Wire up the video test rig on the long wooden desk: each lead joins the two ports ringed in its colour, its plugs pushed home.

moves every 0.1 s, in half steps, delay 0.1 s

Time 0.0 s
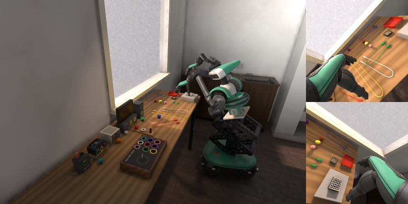C524 R603615685500600500421500562096t515488623i521606624m504606625r487607622l472604602e680597726 L566629590499600500579501438096t515512623i521394624m504394625r487393622l472396602e622645535

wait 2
R500502500 L500502500e506496497
Re504490502 Le513488493
Re506486503 Le519482490
Re506482505 Le523478488
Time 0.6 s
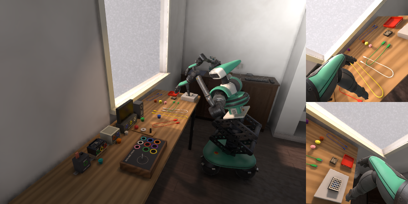C524 R602615685500600500421500562096t515488623i521606624m504606625r487607622l472604602e681596726 L566629590499600501579501438096t515512623i521394624m504394625r487393622l472396602e623644534

R500504502e508478505 Le525474486
Re510474505 L500502500e530470483
Re510472503 Le532466483
Re510468501 Le532464483
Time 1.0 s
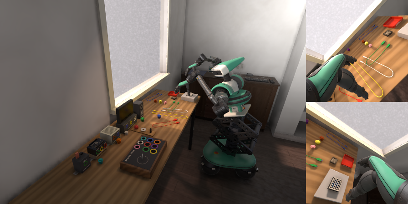C524 R603616685500600500421500562096t515488623i521606624m504606625r487607622l472604602e683589727 L566629590499600500579501438096t515512623i521394624m504394625r487393622l472396602e630637530

Re510468501 L502502500e530462483
Re510468501 Le528462485
Re508470501 Le526462485
Re508468499 Le526462485
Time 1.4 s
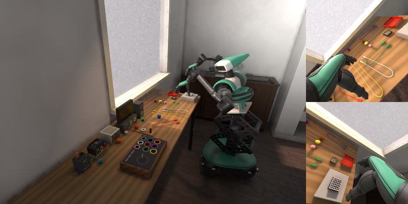C524 R603616685500600500421500562096t515488623i521606624m504606625r487607622l472604602e685584727 L566629590500600500579500438096t515512623i521394624m504394625r487393622l472396602e635630528

Re508466499 L502500500e524460487
Re508466497 Le524458487
Re508468497 Le522458486
Re506470497 Le520462488
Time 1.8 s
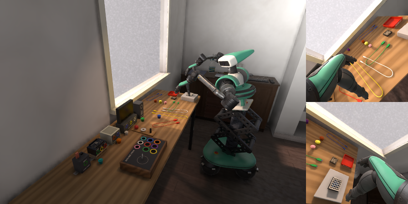C524 R603616685500600500421500562096t515488623i521606624m504606625r487607622l472604602e687576726 L566629590500600500579500438096t515512623i521394624m504394625r487393622l472396602e640621525

R500498500e506468497 L500498500e517460490
Re507466495 Le518456488
Re507466495 L502498498e518456488
R502500500e505472495 Le513464492
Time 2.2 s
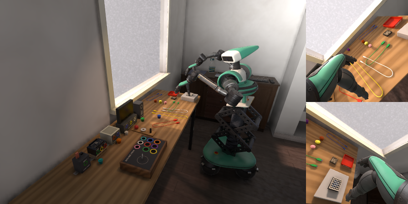C524 R602616685500600500421500562096t515488623i521606624m504606625r487607622l472604602e688569726 L566629590499600500579500438096t515512623i521394624m504394625r487393622l472396602e644612523

Re502480496 Le509472493
R500500500 L500498500
Re500490498 Le504488497
hold
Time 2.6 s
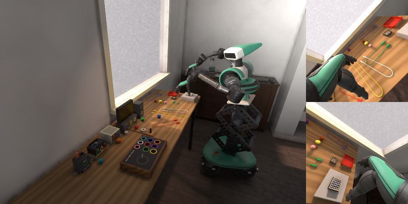C524 R603616685501600500421500562096t515488623i521606624m504606625r487607622l472604602e689565725 L566629590500600500579500438096t515512623i521394624m504394625r487393622l472396602e646606521

hold
hold
hold
hold
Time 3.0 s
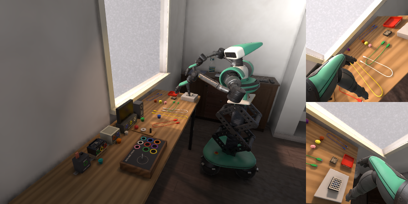C524 R603616685500600500421500562096t515488623i521606624m504606625r487607622l472604602e689564725 L566629590499600500579501438096t515512623i521394624m504394625r487393622l472396602e646605521

hold
E500505
E499526
E498554
E496577
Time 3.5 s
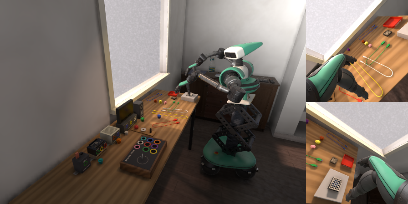C524 R603616685500600500421500562096t515488623i521606624m504606625r487607622l472604602e689564725 L566629590499600500579501438096t515512623i521394624m504394625r487393622l472396602e646605521

E496580
E497560
hold
hold
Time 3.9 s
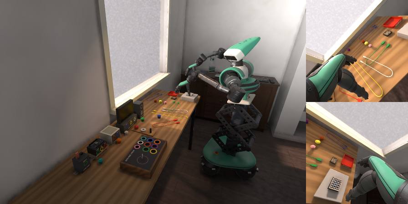C524 R603616685500600500421500562096t515488623i521606624m504606625r487607622l472604602e689564725 L566629590499600500579501438096t515512623i521394624m504394625r487393622l472396602e646605521

hold
hold
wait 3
Lm500503500
Li498500500m500520498r500513502l500503502
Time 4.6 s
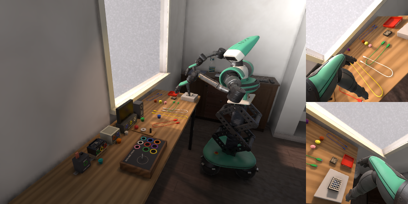C524 R603615685500600500421500562096t515488623i521606624m504606625r487607622l472604602e689564725 L566629590499600500579501438096t515512623i521394624m504394625r487393622l472396602e646605521

Li496500500m500547483r501546492l502524507
Li495500500m502555459r502561468l506556494
Lm502538455r502548450l507560465
Li498500500m502514469r502520459l504536454
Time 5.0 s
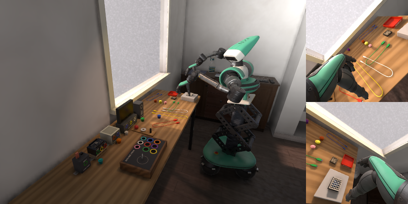C524 R603615685500600500421500562096t515488623i521606624m504606625r487607622l472604602e689564725 L566629590499600500579501438078t515512623i517394624m504442606r488440612l474426609e646605521

Ll501508468
Lm500500496l500499486
Lr500500495
R500500498498500500500 Lr500499495l501500497
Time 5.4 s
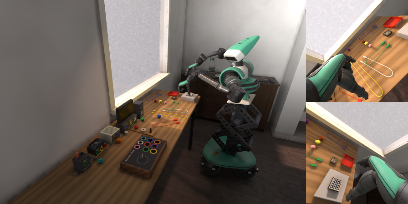C524 R603615685500600500421500562096t515488623i521606624m504606625r487607622l472604602e689564725 L566629590499600500579501438072t515512623i515395624m506456575r490460571l478461562e646605521

R501504492492500501500 Lr500500498
R502510480484502502500e502504504 Lr500500499
R504514466474504501500e503506506
R503516454462508502500e503512510
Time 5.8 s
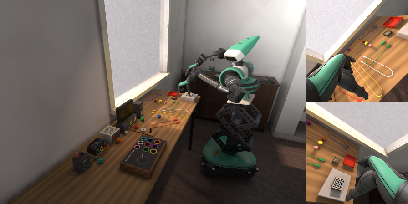C524 R603617682500600494422504562096t515488623i521606624m504606625r487607622l472604602e689565725 L566629590499600500579501438072t515512623i515394624m506456575r490460567l479461560e646605521

R506518442450510500500e502518514
R510514431438514499500e508522521
R513506419428518498500e507528523
R514494413418524495500e509532525
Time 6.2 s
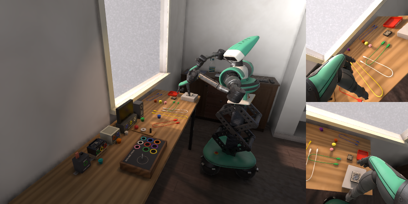C524 R604620666497588453428531562096t515488623i521606624m504606625r487607622l472604602e690570730 L566629590499600500579501438072t515512623i515394624m506456575r490460567l479461560e646606521

R514480413409530488500e513534528
R511458417400536481500e515538530
R510442429392542474500e519540530
R504428448385548465500e521546530
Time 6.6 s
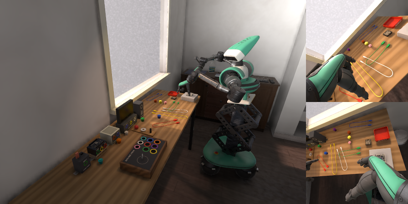C524 R607614648489547413443569545096t515488623i521606624m504606625r487607622l472604602e692575734 L566629590499600500579501438072t515512623i515394624m506456575r490460567l479461560e646605521

R495414473380550456500e525548531
R486408500375552448500e523550527
R476410534370552441500e527554527
R466414571368552439500
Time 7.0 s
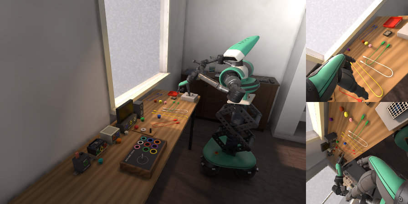C524 R604591642450466420483594471096t515488623i521606624m504606625r487607622l472604602e699587741 L566629590499600500579501438072t515512623i515394624m506456575r490460567l479461560e646605521

R458424610368554441500
R456438642367556445500
R461458669369556449500
R473484684371558451500
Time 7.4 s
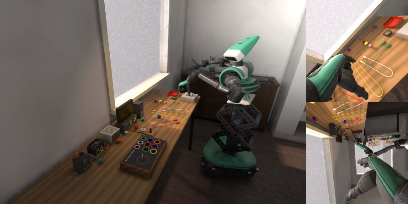C524 R593575670411454496487534407096t515488623i521606624m504606625r487607622l472604602e707596746 L566629590499600500579501438072t515512623i515394624m506456575r490460567l479461560e646605521

R491516688374560454500
R512544680378560456500
R532564667384560459500
R552574649394562462500
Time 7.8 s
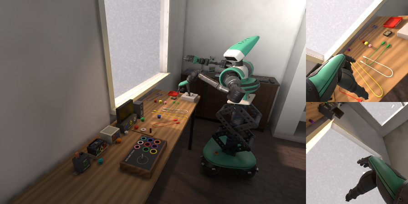C524 R591580707413504550452467419096t515488623i521606624m504606625r487607622l472604602e714600749 L566629590499600500579501438072t515512623i515394624m506456575r490460567l479461560e646605521

R568572630403562465500
R582562612411560468500e542512507
R590550593421558471500e538508504
R594540573431554472500e536502504
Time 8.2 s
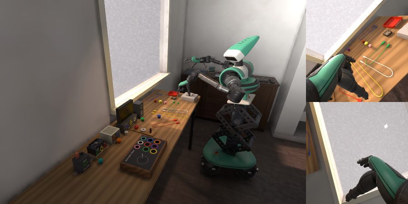C524 R608600738452571552415448492096t515488623i521606624m504606625r487607622l472604602e727603751 L566629590499600500579501438072t515512623i515394624m506456575r490460567l479461560e646606521

R595528553439548473500e536498504
R591522536446542476500e530498501
R586514524454536477500e528498501
R579510515462530480500e526496501
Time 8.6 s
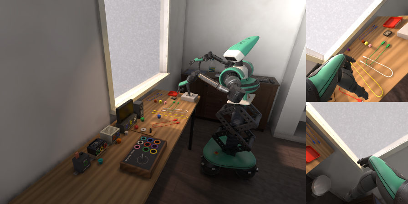C524 R629607748481595525413472540096t515488623i521606624m504606625r487607622l472604602e734603751 L566629590499600500579501438072t515512623i515394624m506456575r490460567l479461560e646606521

R568506508468524482500e520498500
R556502502474518485500e514498498
R544500501479514486500
R532498500487510490500
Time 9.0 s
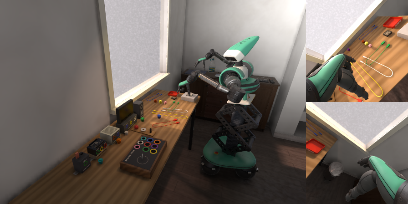C524 R642609748495600506418492557096t515488623i521606624m504606625r487607622l472604602e738603751 L566629590499600500579501438072t515512623i515394624m506456575r490460567l479461560e646606521

R518500500493506493500
hold
hold
hold
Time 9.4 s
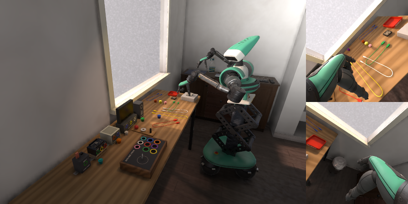C524 R647609748500600500421500561096t515488623i521606624m504606625r487607622l472604602e739602751 L566629590499600500579501438072t515512623i515394624m506456575r490460567l479461560e646605521

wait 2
L500500500
L500502502502500498500
L500506504504498498500
L499508506504496496500e496516502
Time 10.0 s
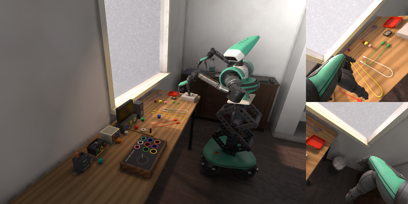C524 R647609748500600500421500561096t515488623i521606624m504606625r487607622l472604602e738602751 L566629590500600501579501438072t515512623i515394624m506456575r490460567l479461560e646605521

L499512508505494494500e492524503
Re496506500 L499514512507494495500e491526505
L498516516507494495500e491530507
L500518518509494493500e489528509
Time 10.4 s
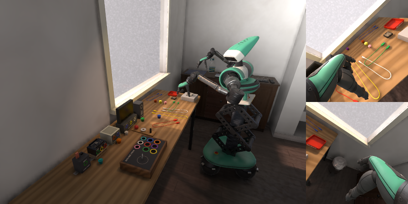C524 R647609748500600500421500561096t515488623i521606624m504606625r487607622l472604602e738604751 L566632592503600505581500441072t515512623i515394624m506456575r490460567l479461560e645609522

Re506496501 L500522522509494491500e487530511
L499520530509492493500e482534514
L498518536509492493500e478534518
L499520542509494491500e476536519
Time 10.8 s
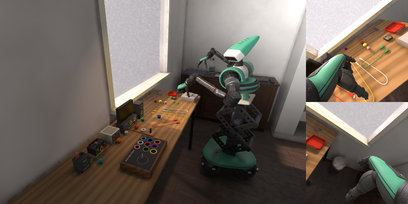C524 R647608748500600500421500561096t515488623i521606624m504606625r487607622l472604602e738603751 L566636597508599512584500446072t515512623i515394624m506456575r490460567l479461560e642616524

L499516546509494491500e471536525
L500516550509494491500e469536529
L500514554507496493500e467530528
L500510558507496493500e464524530
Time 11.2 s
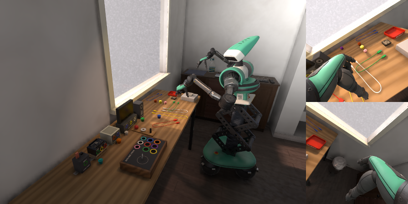C524 R647609748500600500421500561096t515488623i521606624m504606625r487607622l472604602e738603751 L566640609515597519586497450072t515512623i515394624m506456575r490460567l479461560e633625531

L501504561507496495500e464522532
L503500563504496496500e462520536
L503500561502498496500e462516536
L501496561502498498500e462510536
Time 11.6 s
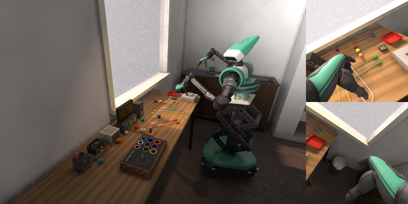C524 R647609748500600500421500561096t515488623i521606624m504606625r487607622l472604602e738603751 L566642621518596522588495452072t515512623i515394624m506456575r490460567l479461560e627628536

L502492557500496500500e462504534
L504490555e464500534
L504488551500496502500e466498532
L503486547500496504500e468494531
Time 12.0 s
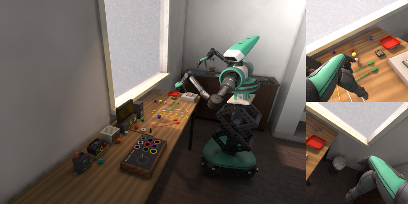C524 R647609748500600500421500561096t515488623i521606624m504606625r487607622l472604602e738603751 L567640635518596523589494454072t515512623i515394624m506456575r490460567l479461560e617629546

L502486540498496504500
L500486536498496504500
L500488532497496506500e475486523
L501488526497496506500e480486518
